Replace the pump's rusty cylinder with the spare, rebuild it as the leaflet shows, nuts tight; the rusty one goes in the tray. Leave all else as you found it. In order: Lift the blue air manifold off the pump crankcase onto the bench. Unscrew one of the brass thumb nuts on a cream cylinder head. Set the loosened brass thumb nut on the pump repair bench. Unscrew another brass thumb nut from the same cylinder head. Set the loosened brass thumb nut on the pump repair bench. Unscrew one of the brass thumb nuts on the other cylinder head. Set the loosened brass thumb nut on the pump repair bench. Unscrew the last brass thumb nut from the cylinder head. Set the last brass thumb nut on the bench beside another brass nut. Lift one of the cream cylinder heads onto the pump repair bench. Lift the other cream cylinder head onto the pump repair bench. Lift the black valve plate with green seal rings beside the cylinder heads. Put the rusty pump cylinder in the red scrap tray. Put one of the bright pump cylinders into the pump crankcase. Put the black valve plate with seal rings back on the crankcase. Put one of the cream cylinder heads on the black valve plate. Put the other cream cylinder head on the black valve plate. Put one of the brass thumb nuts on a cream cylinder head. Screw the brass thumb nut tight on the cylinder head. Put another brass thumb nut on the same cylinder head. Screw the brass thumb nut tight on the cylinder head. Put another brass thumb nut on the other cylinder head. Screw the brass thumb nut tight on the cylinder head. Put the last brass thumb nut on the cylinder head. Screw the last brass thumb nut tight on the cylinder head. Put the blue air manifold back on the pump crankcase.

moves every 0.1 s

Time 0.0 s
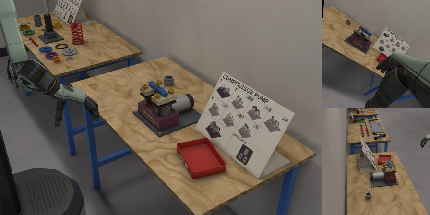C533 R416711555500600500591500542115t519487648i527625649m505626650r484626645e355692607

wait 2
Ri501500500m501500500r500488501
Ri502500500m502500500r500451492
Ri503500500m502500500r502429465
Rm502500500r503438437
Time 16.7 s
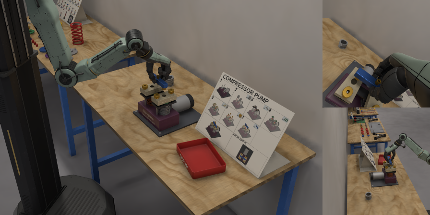C533 R493721651500600500584500554018t520539648i530576649m508576649r486549572e394705634

R500480500e500480500
R500480500r500501497e500480500
R499483500e499480500
R499489500e497483500
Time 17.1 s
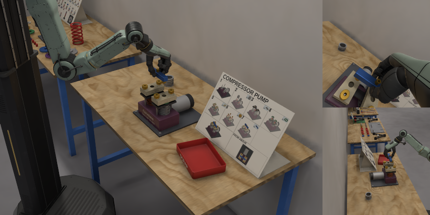C533 R493713651500600500584500554018t520538648i531576650m508576649r486550569e394697634

Rr500501498
hold
hold
hold
hold
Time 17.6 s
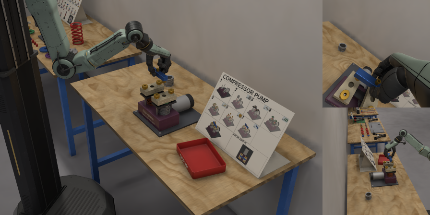C533 R493713651500600500584500554018t520538648i531576650m508576649r486551567e393695634

R495499494
R490499486
R481500476
R473502467
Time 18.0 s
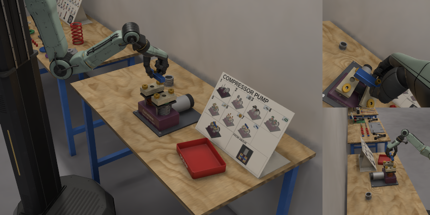C533 R488713645500600500584500554018t520538648i531576650m508576649r486551567e389695633

R470507462
R470514462
R473524466
R477533471
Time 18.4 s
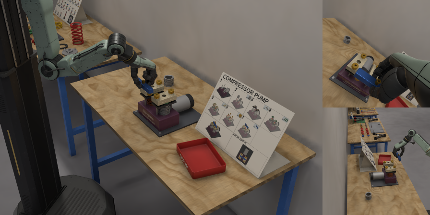C533 R475719629501600501584499554018t520538648i531576650m508576649r486551567e377696634

R483541479
R489546486
R494549493
R497551497
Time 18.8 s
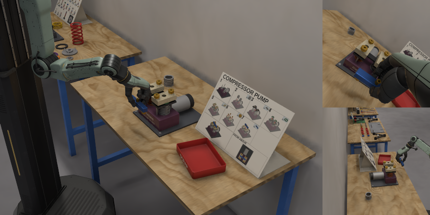C533 R470739623500600501584500554018t520538648i531576650m508576649r486551567e370696637

R499551499
R500550500
R500547500
R500542500
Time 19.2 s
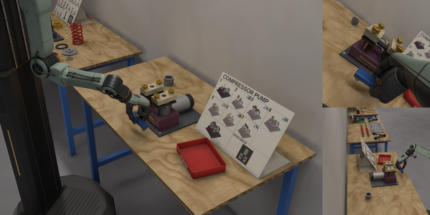C533 R470761622500600500584500554018t520538648i531576650m508576649r486551567e370696637

R500532500
R500521501t501516495i499491497m500492497
R500511501t500506499i500497499m500497499
R500504500t500499500i500501500m500501500
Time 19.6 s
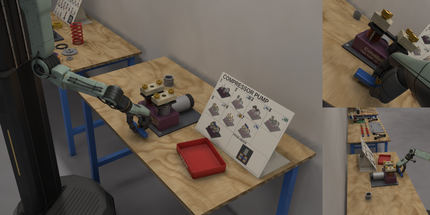C533 R470772622500600500584500554019t520538648i531576650m508576649r486551567e371696637

hold
Ri500501500m500501500
R500500500t500500499i500501500m500501500
Rt500498500i500503500m500503500
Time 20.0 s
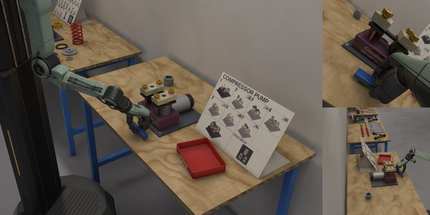C533 R470772622500600500584500554023t520536648i531578650m508578650r486551567e371696637

Rt500493500i500507500m500507500r500499504
Rt500488500i500508500m500508500r500498507
Rt500491500r500498509
Ri500503500r500498507
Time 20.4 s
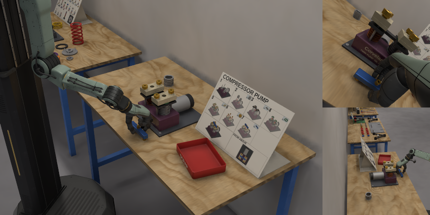C533 R470772622500600500584500554041t519526648i531585650m508586650r486549574e371696637

R500499500t500500501r500499505
R500491500r500500503
R500483500
R500479500500502500500r500500501
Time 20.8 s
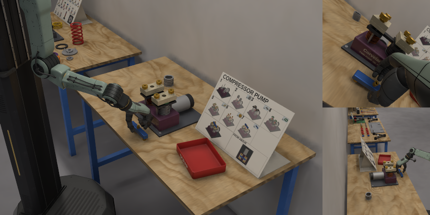C533 R470768622500600500584500554042t519526649i531586650m508586650r486548579e370696637

R499476500500504500500t500502500i500499500m500499500
R500471500500509500500t500504499
R500467500500515500500t501510498i500496499m500496499r500500498
R500464501500518500500t500502500i500499500m500499500r500500501
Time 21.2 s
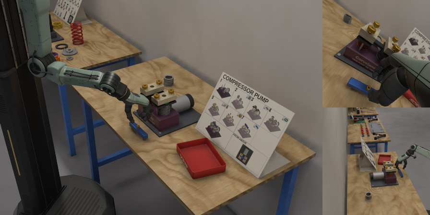C533 R470756622500600500591500542036t520530648i531585650m508585650r486548579e365695639

R501462501500518500500t500498500r500500501
R503462502500518500500t499495501
R506463504500519500500
R510464507500519501500
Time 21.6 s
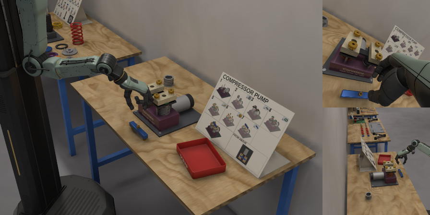C533 R471739623501600500599499514038t519528649i531585650m508585650r486548580e360695639

R514465510500518501500
R519469514500518500500
R524474518500519500500
R527481522501519500500
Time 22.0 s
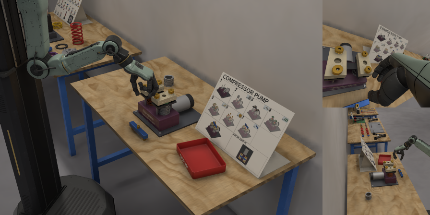C533 R479725629500600499599500486038t519528649i531585650m508585650r486548580e367696635

R530487524501519500500
R530494526500518500500
R529497528500518500500
R526499529500519500500
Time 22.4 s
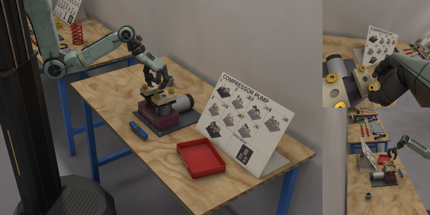C533 R492721640500600500591500458038t519528649i531585650m508585650r486548580e384696636

R523500530500519500500
R520500533500518500500
R515499535500518500500
R504499536500518500500
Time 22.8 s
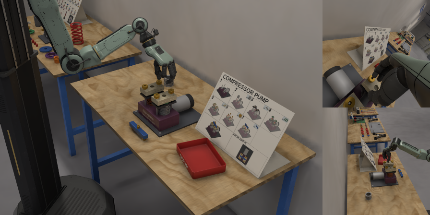C533 R501721655500600500575500434038t519528649i531585650m508585650r486548580e399693643

R493500536501518500500
R484503528501516500500
R480507516500513500500
R486517507500513500500
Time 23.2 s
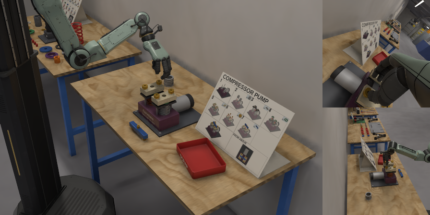C533 R495723667501600500556499417038t519528649i531585650m508585650r486548580e402691649

R494525502500513501500t500502500i500499500m500499500
R499523501501509501500t500506500i500495500m500495500
R500516500501504500500t500509500i500492500m500492500
R500508499500502500500t500511500i500489500m500490500
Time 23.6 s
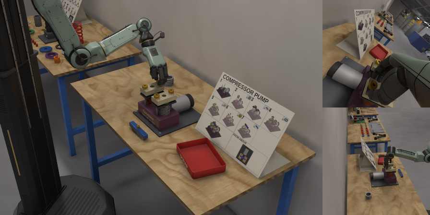C533 R494732668500600500544500410029t519533649i531581650m508580650r486548580e403691650

R499502499t500501500i500499500m500499500
Rt501506498i499499499m500500499r500500498
Rt501513496i499497498m500498498r500500496
Rt501515495i499495498m500495497
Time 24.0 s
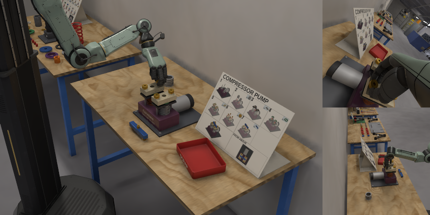C533 R493733668500600500543500410022t520536648i530577649m508577649r486548578e403691650

Ri499495498r500500496
R501499499500492500500t502515495i499494498m500497499r500500497
R501499499500479500500t502516495i499492498m500496499r500500497
R501499498500469500500r500501497
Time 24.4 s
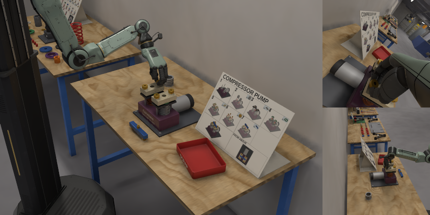C533 R493733668500600500556500417019t519537648i530577649m508574648r486548574e400692648

R501499498501464500500r500501497
R501499499501462499500r500501497
R501499499500463499500r500501497
R500499500500466499500r500501497
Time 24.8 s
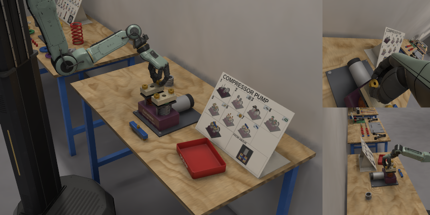C533 R493733667499600500591501459019t520537648i530577649m508574648r486550570e389695640

R500499500501467499500
R500499500501468499500m500496499r500502498
R500499500501469499500
R500499500500470500500
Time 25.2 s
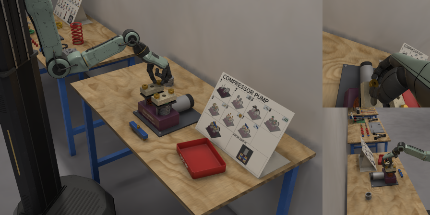C533 R494733667500600500600500507019t520538648i530577649m508574648r486552567e384696637

R500499500500470500500
R500499501501470500500
R500499501501471500500
R500499501500470500500
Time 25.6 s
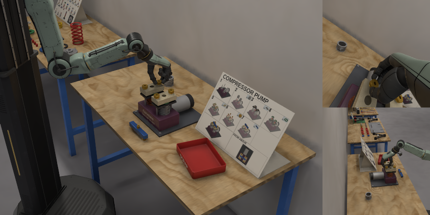C533 R494733667500600500587500550019t520538648i530577649m508574648r486552567e387695636

R499500501500468500500
R499500501500466501500t502515496i499491498m499494498
R499499501500465501500
R499499500500462501500
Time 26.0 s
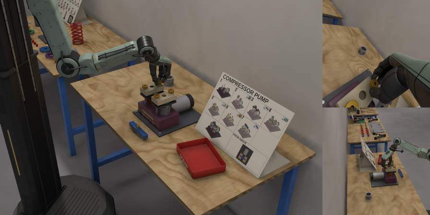C533 R494733667501600500551500586018t519538648i530576649m507574648r486552567e398694635

R499500500500459501500
R499500501500458501500
R498499501500462501500
R498499500500470501500t501510498i499495499m500497499
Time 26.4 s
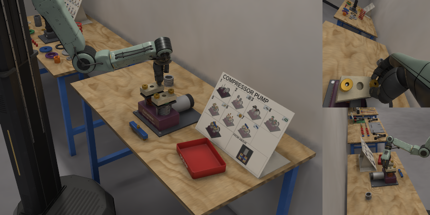C533 R494733667501600501492499600018t519538648i530576649m507574648r486552567e416688635

R498499500499483500500t500503500i500499500m500499500
R498499500499497500500t501500500i500501500m500501500
R498500500499515501500t500500499i500501500
R498501499500529500500t501500499i500502500m500501500
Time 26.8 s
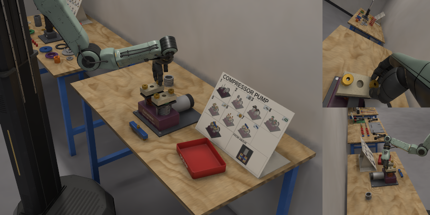C533 R494732668500600500486500599022t519535649i531577650m507575649r486552567e418687636

R499501499500539500500t501500499i500502500m500501500
R499500500500544500500t501498500i500504500m500504500
R500500500500543499500t501497500m500504499
R500500500499540499500
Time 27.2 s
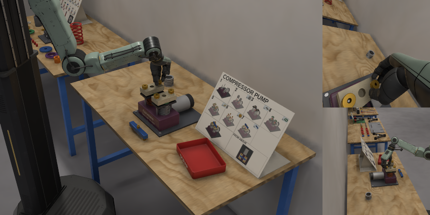C533 R493733668499600500544500590027t519534648i531580650m507579649r486552567e401693635

R501500499499538499500t500497500i500501500m500502500r500499503
R501499499500536498500i500501500m501501501r500499506
R500499499500533498500i500501500m501501501r500499506
R500499500500532499500t500498501i500501500m501501501r500499506
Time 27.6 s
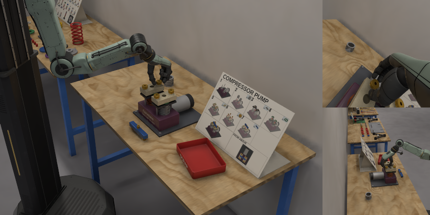C533 R493733667499600500584501555031t519531648i531582650m508581649r486551572e388695636

R501499500500531499500r500499506
R501499500500531498500m500501501r500498505
R501499500499530499500r500498504
R501499500499530499500
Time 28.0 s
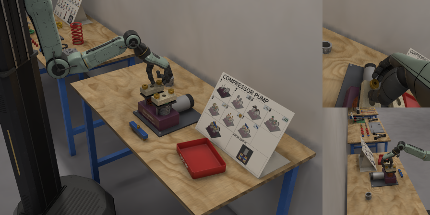C533 R493733667499600500599501512034t519529649i531582650m508583650r486549579e384696637

R501499500500531499500
R500499500500531499500
R500499500499531499500
R500499500499532500500
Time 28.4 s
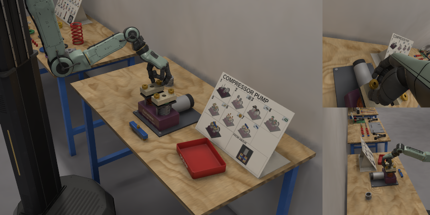C533 R493733667500600500594500465034t519529649i531582650m508583650r486548579e387695639

R501499500500535500500
R501499500500537500500t500501500m500499500
R501500500499536501500t500505500i500497500m500496500
R501500500499534501500t500508500i500493500m500492500
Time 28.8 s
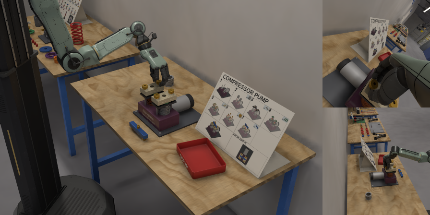C533 R494733667500600501562500422032t519531649i531582650m508582650r486548579e398693647

R500499500499525500500t500506500i500490500m500495500
R500499500500512500500t500500499i500495500m500494500
R501499500500496501500t501499500m500495500
R501499499500480501500t502509498i499498499m500496499r500500499
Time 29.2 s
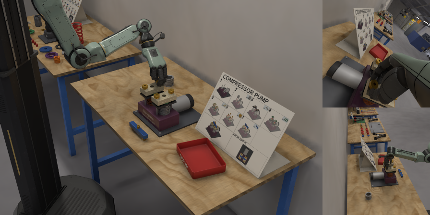C533 R494733668500600500546500411023t519533649i531575650m508574650r486548579e403691650

R500500499500469500500t502517496i499494498m500495497r500500497
R499500500500463499500t501520494i499492497m500494496r500500496
R500499500500461499500t501520494i499491497
R500499500501463499500t501518495m500493497r500500496
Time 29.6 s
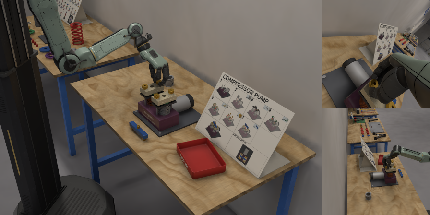C533 R493733667499600499584500447019t520537648i531576650m508573649r486548576e391695642

R500499500501466499500
R500499500500468499500r500501497
R500499500500469500500r500501497
R500499500501470500500
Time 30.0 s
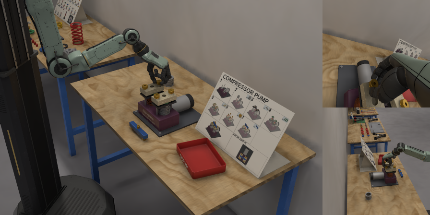C533 R494733667500600499600500494019t519537648i531576650m508573649r486549572e385696637

R500499500501470500500i498490497r500501497
R499499501501470500500
R499499501501470500500
R499499500500470500500r500501498
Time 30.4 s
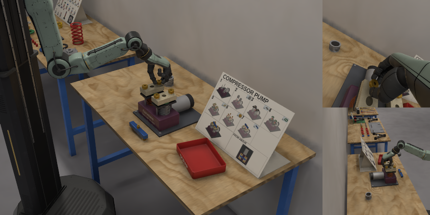C533 R494733667500600500592500539019t519537648i530576650m508574649r486550569e386696636

R499499501500470500500
R499499501500468500500
R498499500500466500500
R498499500500464501500
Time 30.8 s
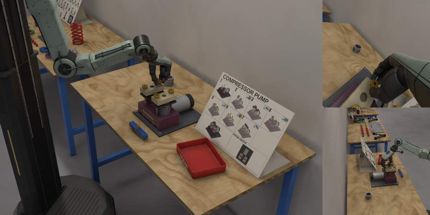C533 R494733667501600500563500578019t519537648i530576650m508574650r486551568e394694636

R498499500500461501500
R498500500500458501500
R498499500500458501500
R498499500500462501500
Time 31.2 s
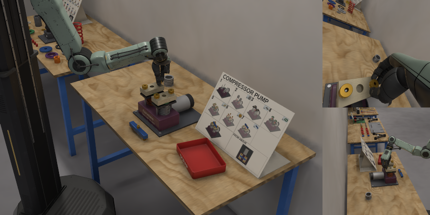C533 R494733667501600500506500600019t518537648i530576650m508574650r486551568e412689635

R498499500500470501500t502511497i499493498m500495498r500501500
R497499500499483501500t500503500i500498500m500499500r500501500
R497499500499497501500t500499500i500501500m500501500r500499500
R497499499499514501500r500499500
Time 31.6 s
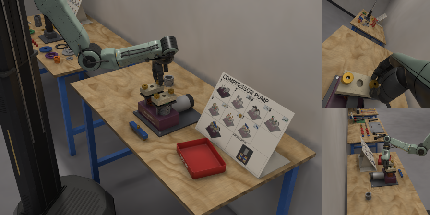C533 R494732668501600501479500598021t518535649i530576650m508575650r486551568e420686636

R498500499499529501500i500502500m500501500
R498501499500539500500t501500500i500502500m500501500
R499501499500543500500t501497500i500504500m500503499
R500500500500543500500t501494500i500505500m500507499r500499504
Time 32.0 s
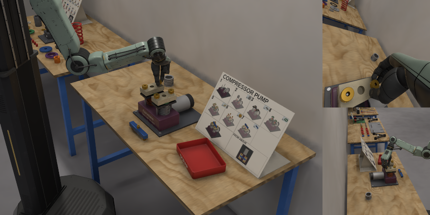C533 R494732667499600500530500595025t518534649i530579650m508578650r486550568e405692635

R500500500500540499500t501495500m500507499r500499506
R500500500500538499500m500504500r500500508
R500500500500535499500r500499507
R500499499499533499500m500499500r500499506
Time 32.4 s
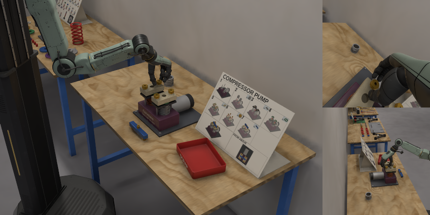C533 R494733668499600501577500564035t519530649i530583650m508584649r486550576e391695636

R500499499499532499500
R501500500500531499500
R501500500500530499500r500500501
R500499500500530499500
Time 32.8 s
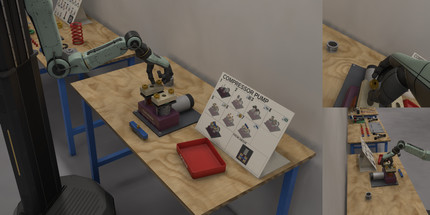C533 R494733667499600500597501523034t519530649i530583650m508583649r486548579e384696636

R500499500499530499500
R500499500499531499500
R501500500500531500500
R501500500500531500500
